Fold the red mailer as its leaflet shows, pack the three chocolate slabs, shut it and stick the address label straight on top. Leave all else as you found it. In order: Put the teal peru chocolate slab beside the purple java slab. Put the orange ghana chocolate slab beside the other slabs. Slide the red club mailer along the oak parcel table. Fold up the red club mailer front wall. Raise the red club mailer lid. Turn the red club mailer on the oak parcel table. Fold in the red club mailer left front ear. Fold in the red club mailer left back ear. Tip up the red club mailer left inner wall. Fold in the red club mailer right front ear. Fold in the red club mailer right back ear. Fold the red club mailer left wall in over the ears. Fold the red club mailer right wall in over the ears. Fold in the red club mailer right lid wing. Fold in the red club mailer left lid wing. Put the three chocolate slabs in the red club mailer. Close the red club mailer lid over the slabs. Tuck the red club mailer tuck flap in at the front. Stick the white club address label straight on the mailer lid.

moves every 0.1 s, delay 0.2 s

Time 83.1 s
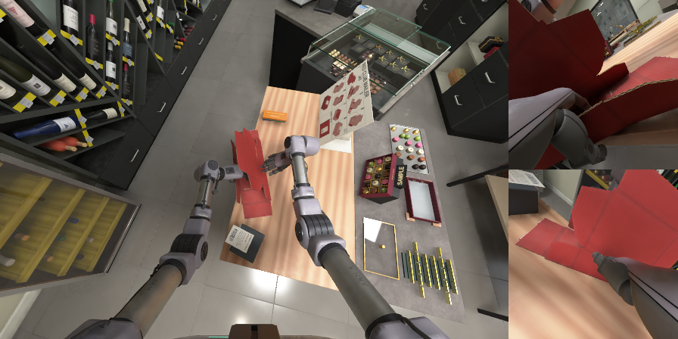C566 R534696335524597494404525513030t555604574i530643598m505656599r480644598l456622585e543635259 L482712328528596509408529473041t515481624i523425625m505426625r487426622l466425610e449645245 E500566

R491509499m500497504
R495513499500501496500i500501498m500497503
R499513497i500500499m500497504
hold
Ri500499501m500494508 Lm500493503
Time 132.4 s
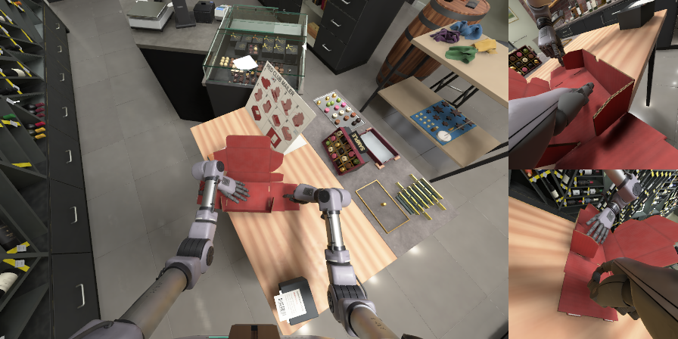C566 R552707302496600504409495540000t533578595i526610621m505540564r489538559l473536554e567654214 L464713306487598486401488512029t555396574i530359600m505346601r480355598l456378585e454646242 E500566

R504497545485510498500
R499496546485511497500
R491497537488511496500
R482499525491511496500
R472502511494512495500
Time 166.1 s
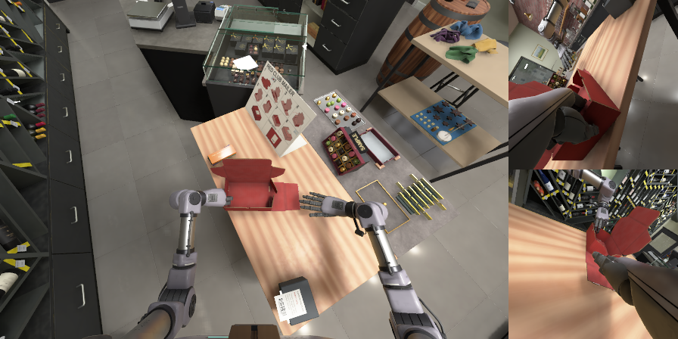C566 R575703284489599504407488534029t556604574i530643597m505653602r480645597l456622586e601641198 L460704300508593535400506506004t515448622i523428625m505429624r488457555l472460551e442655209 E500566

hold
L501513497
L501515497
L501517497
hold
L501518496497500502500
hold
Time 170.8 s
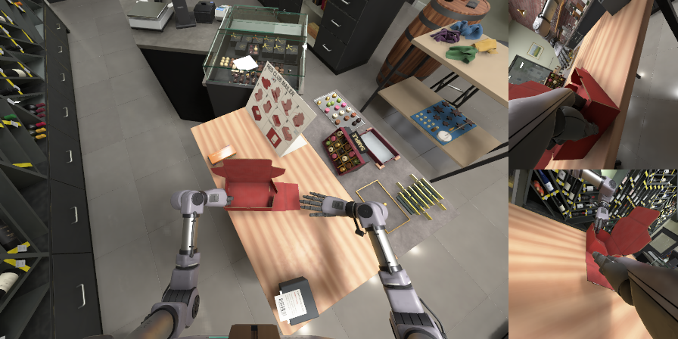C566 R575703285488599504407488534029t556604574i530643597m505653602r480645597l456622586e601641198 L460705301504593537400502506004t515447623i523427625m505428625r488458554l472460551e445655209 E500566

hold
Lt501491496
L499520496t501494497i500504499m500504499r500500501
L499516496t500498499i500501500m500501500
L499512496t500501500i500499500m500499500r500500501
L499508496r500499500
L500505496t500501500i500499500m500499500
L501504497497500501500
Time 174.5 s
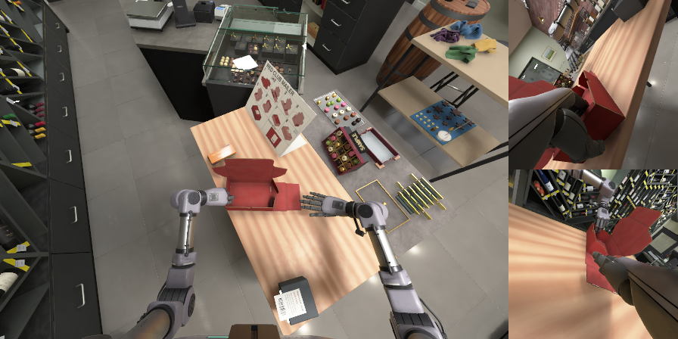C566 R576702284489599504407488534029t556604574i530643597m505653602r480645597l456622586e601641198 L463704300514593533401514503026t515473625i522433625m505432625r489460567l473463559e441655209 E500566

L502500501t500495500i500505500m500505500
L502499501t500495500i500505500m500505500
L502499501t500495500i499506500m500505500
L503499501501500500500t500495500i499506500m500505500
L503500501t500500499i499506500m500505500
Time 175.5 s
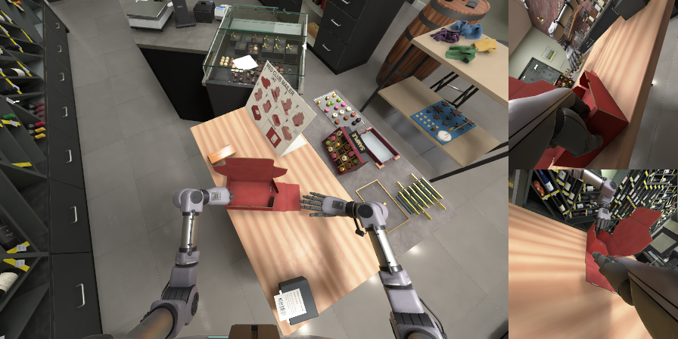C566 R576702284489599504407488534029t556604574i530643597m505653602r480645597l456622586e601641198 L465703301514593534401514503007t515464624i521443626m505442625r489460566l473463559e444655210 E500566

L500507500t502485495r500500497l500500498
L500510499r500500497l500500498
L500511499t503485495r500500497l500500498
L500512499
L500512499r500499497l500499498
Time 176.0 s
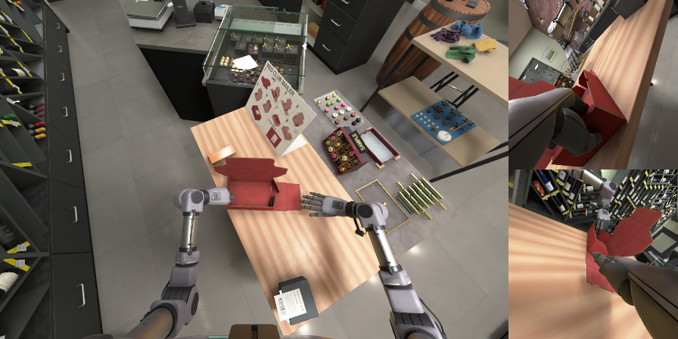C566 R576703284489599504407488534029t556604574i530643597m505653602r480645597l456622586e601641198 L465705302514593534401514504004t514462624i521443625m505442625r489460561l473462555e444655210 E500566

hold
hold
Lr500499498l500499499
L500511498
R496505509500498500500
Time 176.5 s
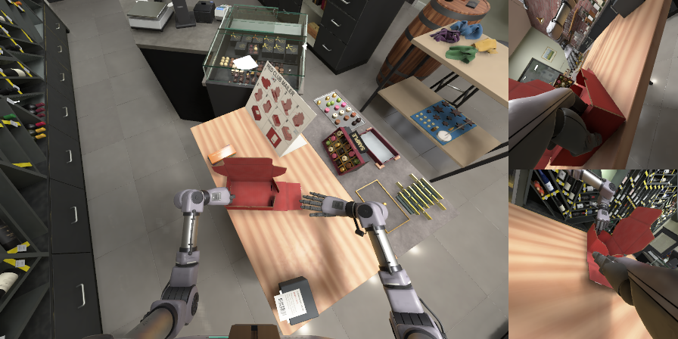C566 R575703284489599504407488534029t556604574i530643597m505653602r480645597l456622586e601641198 L465705302514593535401514504004t514462624i521444625m505443624r488457557l473462553e444655210 E500566

R486515525500495500500 Ll500499499
R476521537500493500500
R473522540500492500500
R472517532500493499500
R471510520500495499500
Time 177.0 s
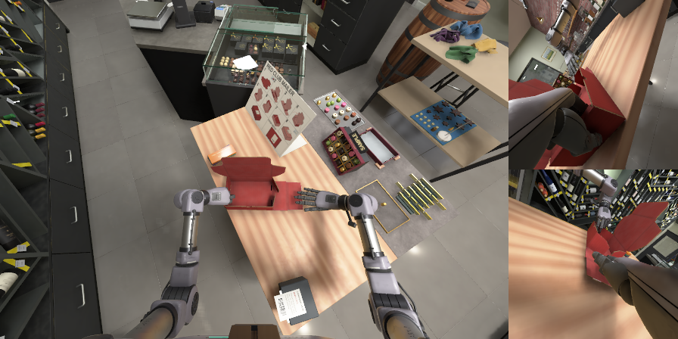C566 R570708294488599503405487529029t556604574i530643597m505653602r480645597l456622586e589648210 L465705302514593535401513504004t514463624i521444625m505443624r488456555l472460551e444655210 E500566

R471505509500497500500
R471503505500497500500
R471502503500497500500
R470501503500497500500
R479501502
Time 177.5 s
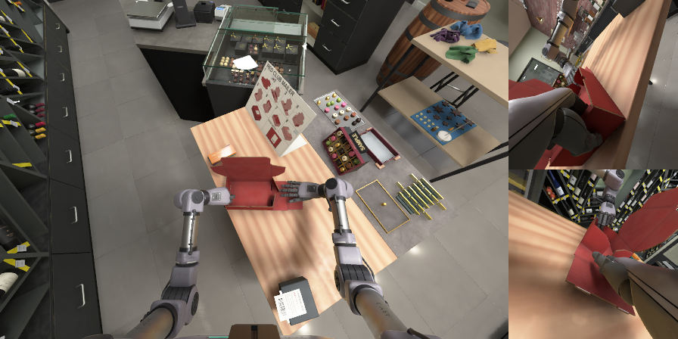C566 R554714304488599502403488519029t556604574i530643597m505653602r480645597l456622586e571651225 L465705302514593535401513504004t514463624i521444625m505443624r488456555l472460551e444655210 E500566

R495500500
R512500497500502500500
R524499495500503500500
R531498492500504500500
R533496489500504500500
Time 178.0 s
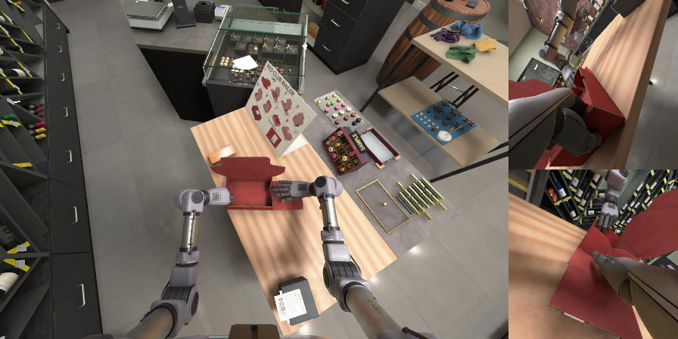C566 R547714305488599501402488518029t556604574i530643597m505653602r480645597l456622586e566652226 L465705302514593535401513504004t514463624i521444625m505443624r488456555l472460551e444655210 E500566

R535494484500504500500
R538491477500505500500
R542489471500507500500
R543487468500507500500
R533489474500505500500
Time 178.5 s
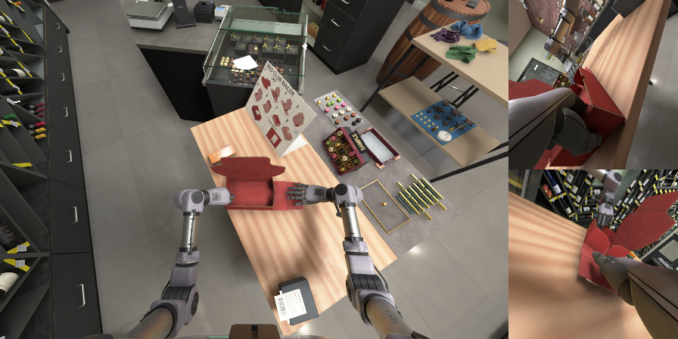C566 R565711298488599503404488525029t556604574i530643597m505653602r480645597l456622586e582650216 L465705302514593535401514504004t514463624i521444625m505443624r488456555l472460551e444655210 E500566

R515495488
R503499497
hold
hold
R508499481500504499500 L502507498499500502500t503476490i499511496m500509496r500501501
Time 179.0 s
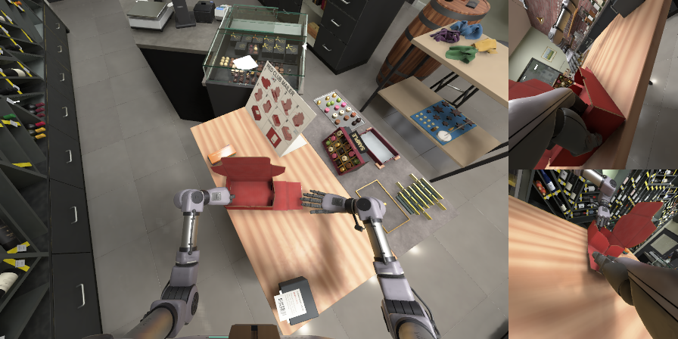C566 R578707289488599504406488532029t556604574i530643597m505653602r480645597l456622586e598643204 L465705302514593535401513504004t514463624i521444625m505443624r488456555l472460551e444655210 E500566

R515497463500508499500 L503504499499500504500t504473488i499513495m500510495
R519497453499509499500 L506501497500501505500m500511495
R517497457500508500500 L507498495500503504500
R516497458500508500500 L511498490500508502500
R517497457499509500500 L516499485499511501500i499514494
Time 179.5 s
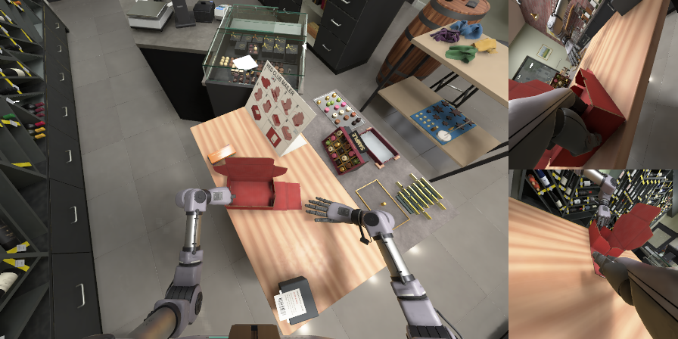C566 R583706276490599504409489541029t556604574i530643597m505653602r480645597l456622586e608635191 L466705302509593535400508504004t514462624i521444625m505443624r488457556l472460551e447655211 E500566

R516497458499509500500 L516499487497511501500
R515497461500508500500 L512497492495508501500
R509498476500505500500 L507493500491504502500
L504490505487501503500
L501487509486500503500
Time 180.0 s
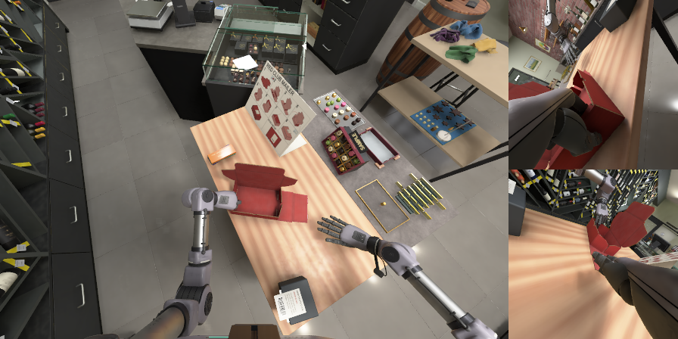C566 R591704254491599505417490555029t556604574i530643597m505653602r480645597l456622586e628606179 L473704296512595529402506520004t515462624i521443625m505444624r488457556l472460551e455654211 E500566

L501488509487500503500
L501493505491500502500
hold
hold
hold
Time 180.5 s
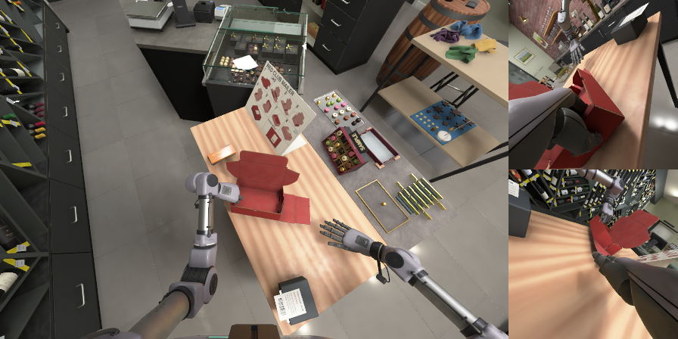C566 R592704252491599505418490556029t556604574i530643597m505653602r480645597l456622586e630603180 L474699298508599508402506520004t514462624i521444625m505444624r488457556l472460551e457652224 E500566

R500500500
hold
R501507504499499497500
R502519512497496493500
R500526515496496492500
R497524510
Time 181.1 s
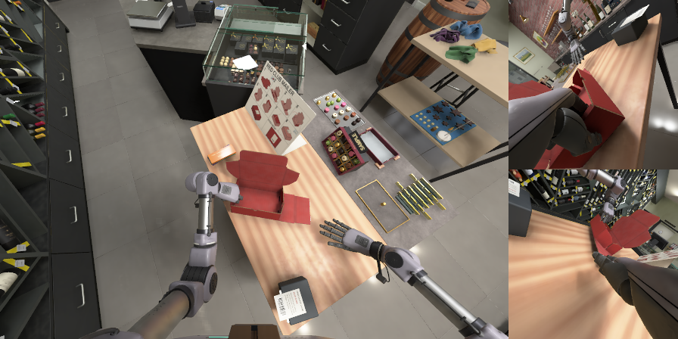C566 R593705252493600504417491556029t556604574i530643597m505653602r480645597l456622586e628605179 L474699298508599508402506520004t514462624i521444625m505444624r488457556l472460551e457652224 E500566

R494518505500500499500
R487512504
R480507505501500501500
R476503506
R476501506
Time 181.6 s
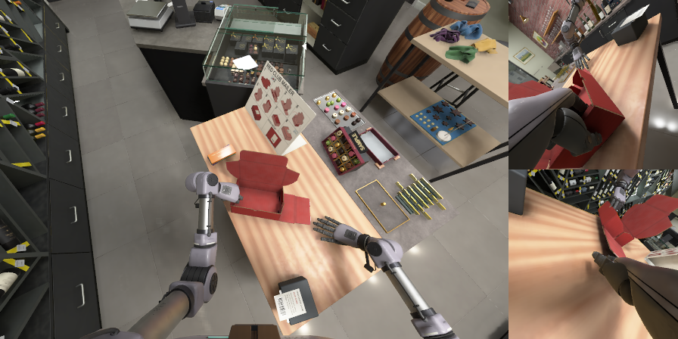C566 R590716257499600501415499553029t556604574i530643597m505653602r480645597l456622586e611627176 L474699298508599508402506520004t514462624i521444625m505444624r488457556l472460551e457652224 E500566

R475501506501500501500
R479500505
R490500503
hold
R501500500
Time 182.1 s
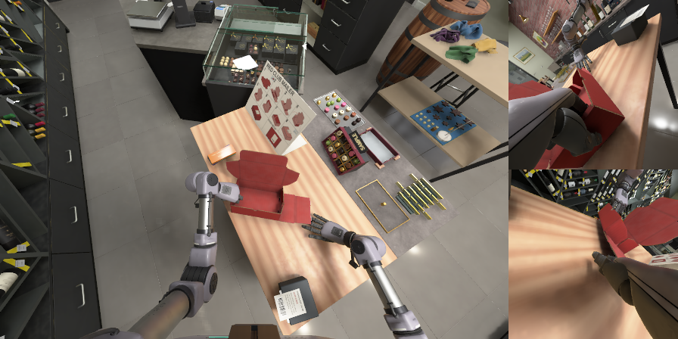C566 R577717260497600502415497553029t556604574i530643597m505653602r480645597l456622586e599636175 L474699298508599508402506520004t514462624i521444625m505444624r488457556l472460551e457652224 E500566

hold
Rm500500499
hold
R500500501
Rm500500501
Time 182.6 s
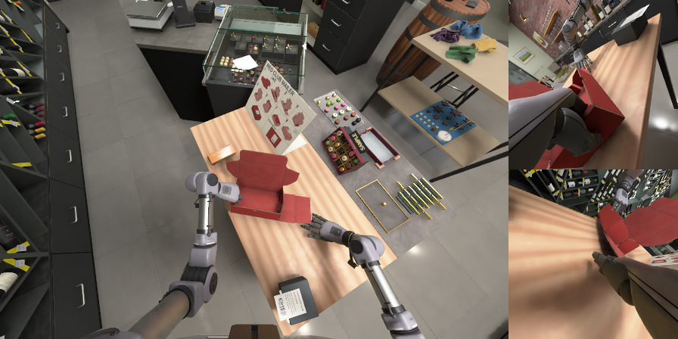C566 R577717260497600502415496553028t556604574i530643597m505653602r480645597l456622586e599637175 L474699298508599508402506520004t514462624i521444625m505444624r488457556l472460551e457652224 E500566

Rm500499501
Rm500500501
Rm500501499
R500500501 L500501499501500500500t504469485i499517492m500514492
R500500505501500501500 L499506496507500498500t506461477i498522489m500518489
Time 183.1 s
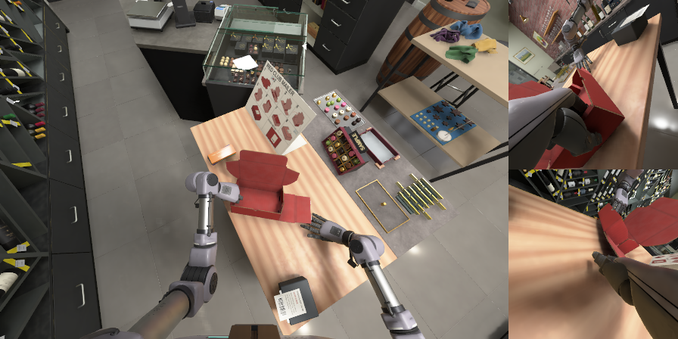C566 R577717261497600502415496553028t556604574i530643597m505653603r480645597l456622586e599637175 L474699298508599508402506520004t514462624i521444625m505444624r488457556l472460551e457652224 E500566

R500500509501500502500 L498511492513500496500t507460476m500519489
R501500509501500503500 L498514491515500496500t507459476i498523489
R502500511502500503500 L499514492515500497500
R502500511502500502500m500500499 L500512495510501499500
R501499510502500502500 L499510497506500500500i498524488
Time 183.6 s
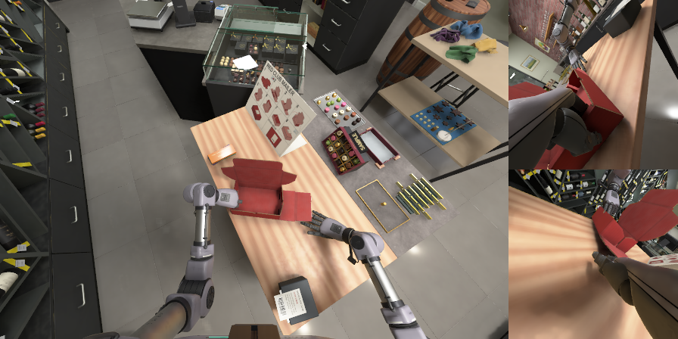C566 R577717264494600504415493553029t556604574i530643597m505654602r480645597l456622586e599637178 L474704296512596525402507521003t515462624i521444625m505445624r488457556l472460551e455654215 E500566

R500500507 L499507499
Rm500500501
R500500500m500499501 L499506499
Rm500500501
hold
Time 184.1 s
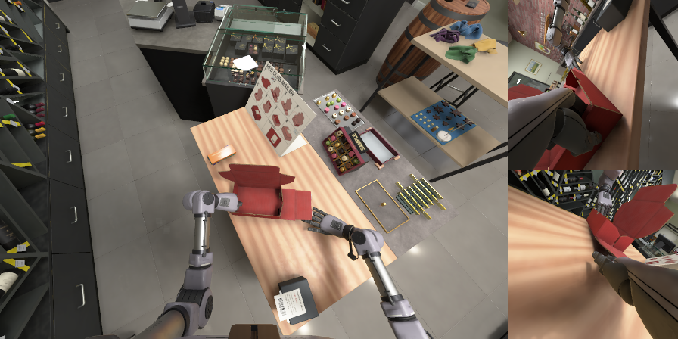C566 R577717268492599506416490553029t556604574i530643597m505654602r480645597l456622586e599638181 L474705295513593534402507521003t515462624i521443625m505445623r488457556l472460551e455654209 E500566

Rm500501499 L499509499
Rm500500499 L499510499
Rm500501498 L499511499t507459475i498523489
Rm500500499 L499512499
hold
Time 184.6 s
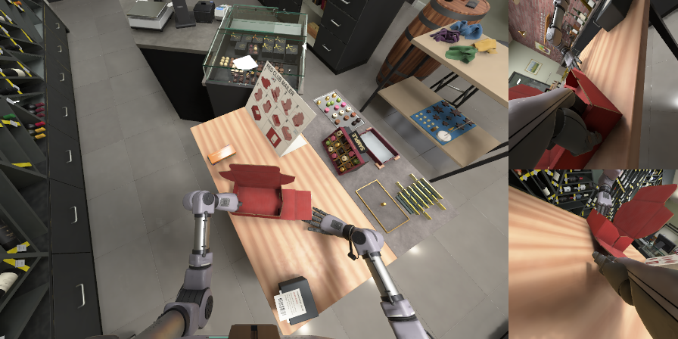C566 R577717268492599506416490553029t556604574i530643597m505653602r480645597l456622586e600638181 L474706295514593534402507521002t515461624i521443625m505445623r488457556l472460551e455654209 E500566

hold
hold
L499512499
L501512499t505465481i498520491m500515492
Rm500500501 L504512498t504472487i499516493m500512494
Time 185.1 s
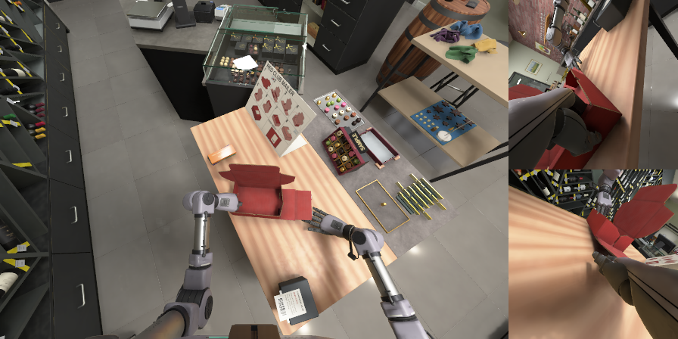C566 R577717268492599506416490553028t556604574i530643597m505653602r480645597l456622586e600638181 L474706295514593534402507521002t515461623i521443625m505444624r488457556l472460551e455654209 E500566

L505512498t503477490i499514495m500510496
L505512498t503479492i499512496m500508497
L504512498t503481493i499510496m500506497
Rm500501499 L504512498t503482494i499509497m500505498
Lt502483494r500500501
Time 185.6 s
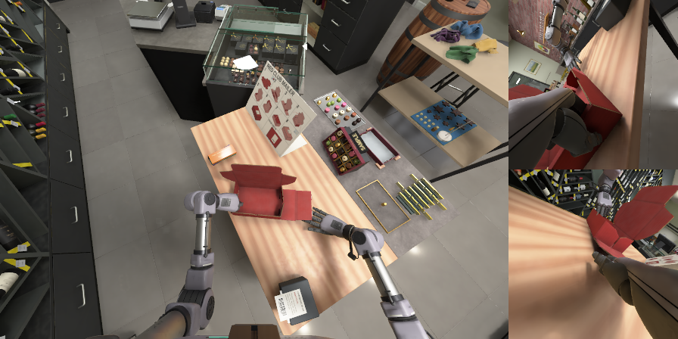C566 R577717268492599506416490553028t556604574i530643597m505653603r480645597l456622586e600638181 L474706295513593534402506521004t514463624i521443625m505445623r488457555l472460551e456654208 E500566

Rm500501498 L503512498t502483494i499508497m500504499
Rm500501498 L503512498t502484494i499507497m500503499
L503513497t502484495
Rm500501500 Lt502485495i499507498m500503499
hold
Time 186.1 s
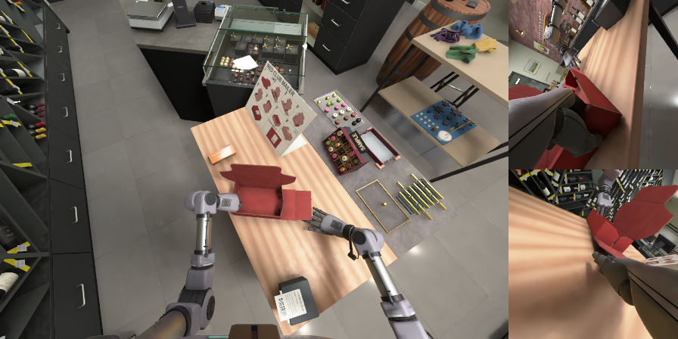C566 R577717268492599506416490553029t556604574i530643597m505654601r480645597l456622586e600638181 L475707295513593534402505521004t514464624i521444625m505445623r488457554l472460551e456654209 E500566

hold
Rm500501499
Rm500499500 L502513497
R502500502500499500500m500498502 L504513497t503477491i499510496m500506497r500500503
R503500508500498501500m500498501 L505513497t505467484i499516493m500511494
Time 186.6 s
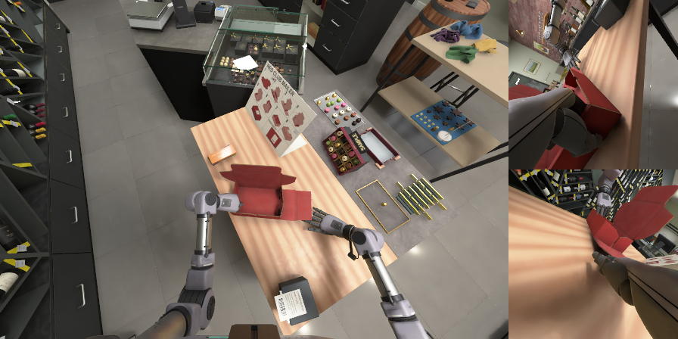C566 R577717268492599506416490553029t556604574i530643597m505655601r480645597l456622586e600638181 L475707295513593535402505521005t514464624i521444625m505445623r488457553l472460551e456654208 E500566

R504500512500497501500m500500499 L507513496t505466484
R505499514500496501500 L509513496m500511495r500500503
R504498513500496502500 L509513496497501499500
R502495511501497502500m500501499 Lt505465483
R497493509501497503500m500501499
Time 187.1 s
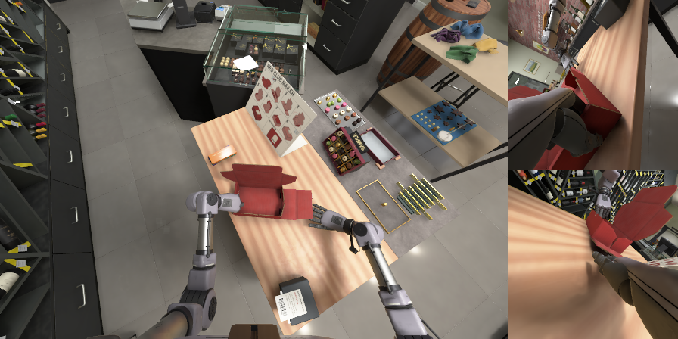C566 R578717274490599506413488548028t556604574i530643597m505652602r480645597l456622586e599640186 L476707295512593535402505521003t515464624i521445625m505447623r488457553l472460551e458654208 E500566

R494490507502497505500m500501499
R491487506502496505500m500501500 L504513496
R489486506502494503500
R487485507501492502500m500499501
R486484507500492501500i500501499m500500501
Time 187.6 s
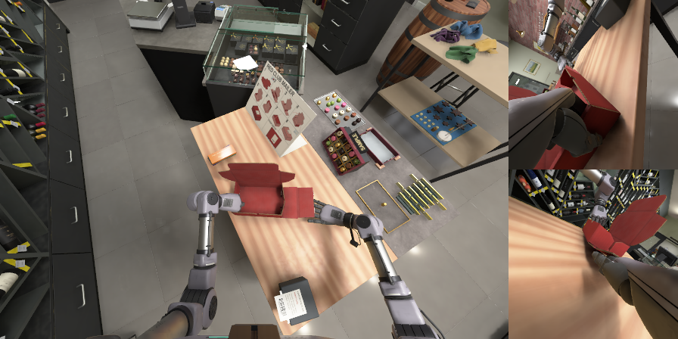C566 R574712279482598508411480542029t556604574i530643597m505654601r480645597l456622586e600641192 L477707295513593534402506521003t514464624i521445625m505447623r488457555l472460551e458654209 E500566

R486486508500492500500i500500499
R484488508500492500500
R483490508499492500500i500501499
R482491508499492500500i500501499
R486493506500494500500
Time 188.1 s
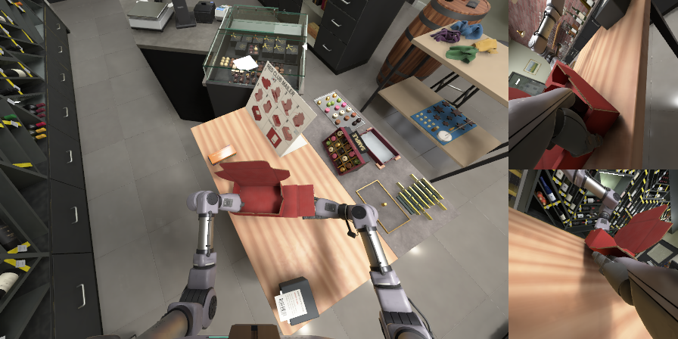C566 R565704284480598506406479527029t556604574i530642597m505654602r480645597l456622586e596644198 L476707295513593534402506521004t514465625i521446625m505448622r488457556l472460551e458654209 E500566

R494496502500497500500m500499501
hold
hold
Rm500500499 L502509496t503472489i499511496m500507497
R502501498m500501498 L501506496t501490497i500504499m500502499
R505502497500501500500m500502497 L500504496t500501500i500500499m500500499
